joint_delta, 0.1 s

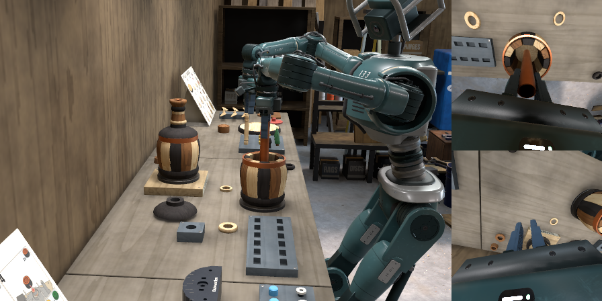R joints 119 52 -115 101 -74 83 13, 467 -266 252, 3 2 -100, -51 86 0, 17. L joints 106 21 -98 103 104 -85 -109, 406 29 239, 0 -1 -100, -15 -99 1, 27. Torso joints 414. Base. Camera 416 1632 634, 7 -96 -27, -100 -8 2

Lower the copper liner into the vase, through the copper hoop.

L499498500501499501502523 B500500500
